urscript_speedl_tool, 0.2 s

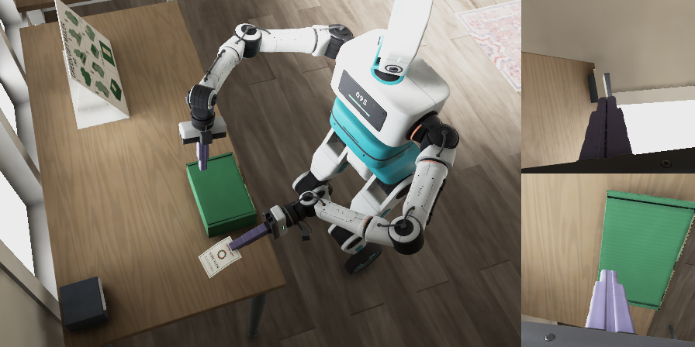R -104 1302 836, -3 97 -23, 94 10 32, 0. L 1 1348 588, -86 18 -48, -15 -98 -8, 0. Base. Camera 1514, 5 85 53, 100 -6 0

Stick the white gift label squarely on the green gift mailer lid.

speedl(in_tool([0.000, 0.000, 0.000, 0.00, 0.00, 0.00]), a=5) # right
rq_move(255) # right
speedl(in_tool([-0.233, -0.024, -0.111, 0.00, -0.15, 0.03]), a=5) # left
rq_move(255) # left
set_base([0.000, 0.000, 0.00])
